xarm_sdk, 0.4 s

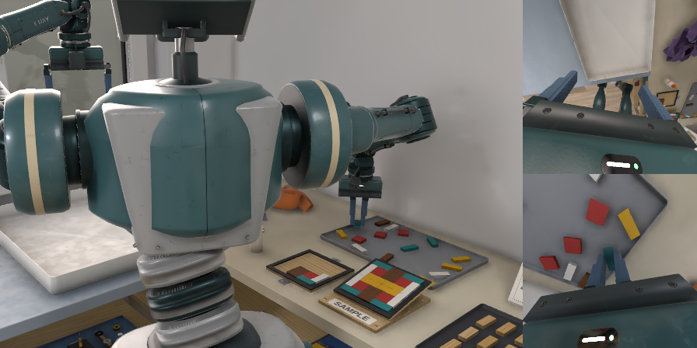R 470 -538 34, 0 0 -100, 42 91 0, 16. L 527 148 375, 0 0 -100, 0 -100 0, 110. Base. Camera -805 153 611, 91 -30 -30, -31 -95 1
right.set_servo_cartesian([470.4, -537.5, 34.1, 180.0, 0.0, 155.1])
right.set_gripper_position(121)
left.set_servo_cartesian([526.8, 147.5, 375.5, -180.0, -0.1, 0.1])
left.set_gripper_position(850)
base.move(0.0, 0.0, 0.0)

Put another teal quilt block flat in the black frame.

right.set_servo_cartesian([435.6, -481.1, 50.8, 179.7, -0.1, 165.1])
right.set_gripper_position(98)
left.set_servo_cartesian([526.7, 147.6, 375.5, -180.0, -0.1, 0.1])
base.move(-0.2, 0.1, 0.0)
